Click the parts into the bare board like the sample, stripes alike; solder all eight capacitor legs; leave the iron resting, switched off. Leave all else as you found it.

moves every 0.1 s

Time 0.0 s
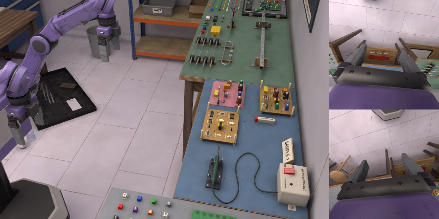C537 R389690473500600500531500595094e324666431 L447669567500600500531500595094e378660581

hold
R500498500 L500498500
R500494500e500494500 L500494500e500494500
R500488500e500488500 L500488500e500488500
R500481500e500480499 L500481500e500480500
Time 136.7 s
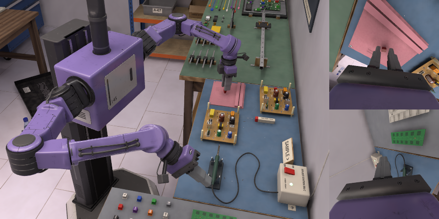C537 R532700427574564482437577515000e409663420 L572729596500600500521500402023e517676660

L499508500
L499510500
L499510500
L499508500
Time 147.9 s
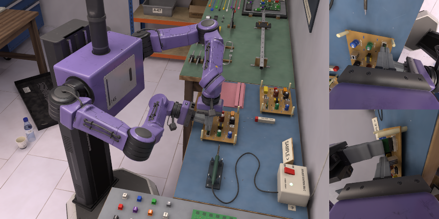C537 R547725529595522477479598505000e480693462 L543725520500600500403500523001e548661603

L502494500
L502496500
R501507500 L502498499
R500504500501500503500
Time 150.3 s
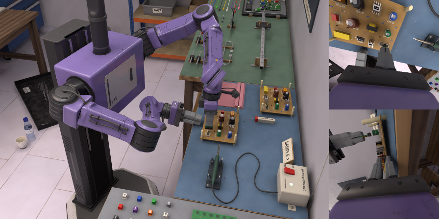C537 R538730538596516477484599504013e483693472 L543721520500600500494500400001e544645601

R499500500 L500501500500442500500e491481493
L499502500500442500500
L500502500500442500500
L500502500500443501500e489482491
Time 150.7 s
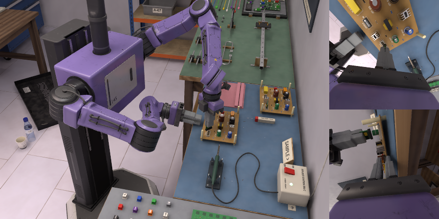C537 R538730538596516477484599504013e483693472 L543722519500600500560500420001e540638598

L500502500500444501500
L500503500500447501500
L500506500501458500500e492488491
L500508500501470500500
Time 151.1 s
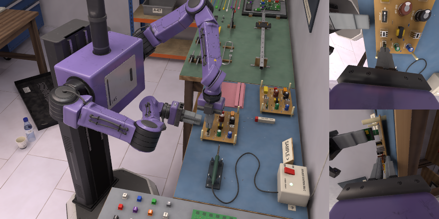C537 R538730538596516477484599504013e483693472 L543723519500600500594500467001e536632595

L499509500500484500500
L500507500
hold
hold
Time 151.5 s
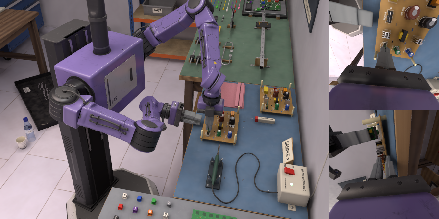C537 R538730538596516477484599504013e483693472 L543725519500600499597500477001e536631594

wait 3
L500501500
L500502500
L500504500500499499500
L500505501
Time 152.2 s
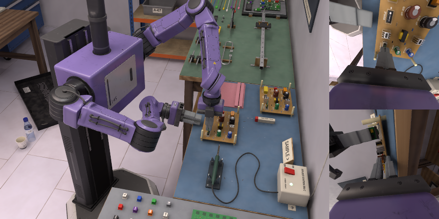C537 R538730538596516477484599504013e483693472 L543726519500600499597500477001e536632594

L499507501
L499508501
L500510500
L500510500
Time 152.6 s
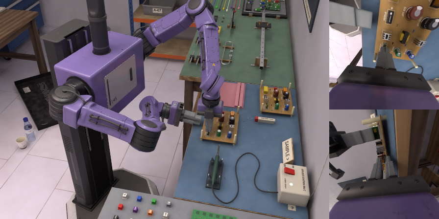C537 R537730538596516477484599504013e483693472 L543728520501600499597499477001e536632593

L500511500
L500513500
R502501499500500500500
L500512500
L500510500
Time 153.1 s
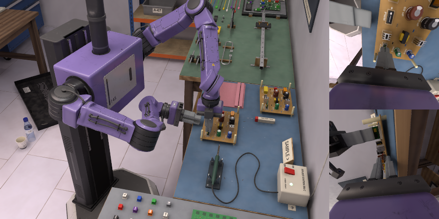C537 R537730538596516477485599503013e483693472 L543728520501600499597498477001e536632593

L500507500
L500506500
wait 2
L500503500
L500501500500500501512
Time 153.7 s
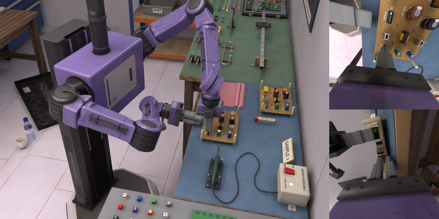C537 R538730538596516477485599503013e483693472 L543728520501600499597499477001e536632593

hold
hold
hold
L500498500
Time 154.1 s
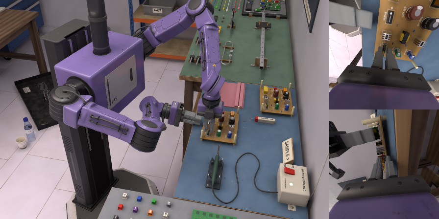C537 R538730538596516477485599504013e483693472 L543728520500600499597500477013e536632593

L500495500
L501491500
L504485501501497500500
L509481503501493500500
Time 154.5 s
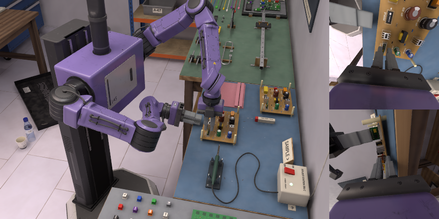C537 R538730538596516477485599504013e483693472 L544725520500600500598500478013e535631594

L521480508502485500500e497494508
L532482512503477500500e498496508
L543487517504469501500
L550491519504464501517
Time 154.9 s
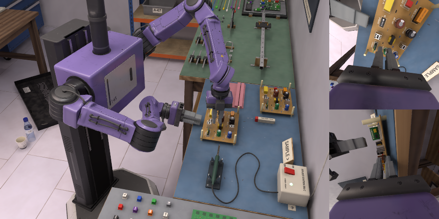C537 R538730538596516477485599504013e483693472 L553719523499600503600500502013e534629596

L553493520504462501500
L554495521505461501500
L553497521505461501500
L553500521504461502500e509514489
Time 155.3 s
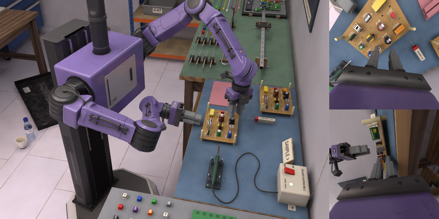C537 R538730538596516477485599504013e483693472 L572717531495600507588501547030e535630593

L553502520503461502500e512519489
L553505520503462503500
L553506519503462503500
L550508518503464503500
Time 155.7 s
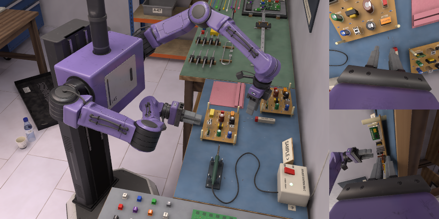C537 R538730538596516477485599503013e483693472 L590718537488599507558501582030e539638589

L543512515502468502500
L534517512502475502500
L522521508501484501500
L513522504501491500500
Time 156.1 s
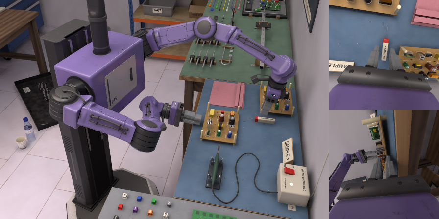C537 R538730538596516477484599503013e483693472 L603723542483598505528500596030e544650583

L505519502
L502514500
L500507500
hold
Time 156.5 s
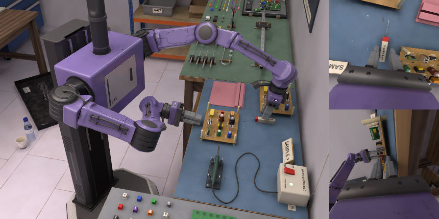C537 R538730538596516477485599504013e483693472 L605729542483598505525500597030e544654582

hold
hold
hold
L499502500
L498505500500499500500
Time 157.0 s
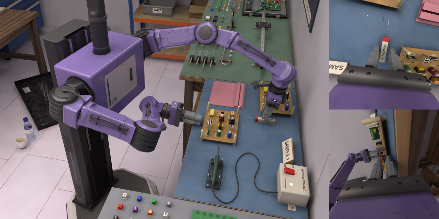C537 R538730538596516477485599504013e483693472 L605729542483598504525500597030e544653582

L496509501
L496511501500498500500
L496513501
L497513501
